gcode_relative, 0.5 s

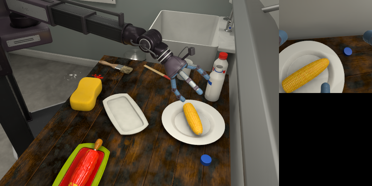R 518 -875 217, 40 -71 -57, -91 -29 -28, 126, tips 0 -71 147, 61 35 147, -62 35 146. Camera 11 -1362 741, 37 68 -63, 88 -48 1

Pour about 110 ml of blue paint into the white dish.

G91 G1 X130.4 Y40.8 Z39.7 A-13.6 B3.9 C12.1 S126.3
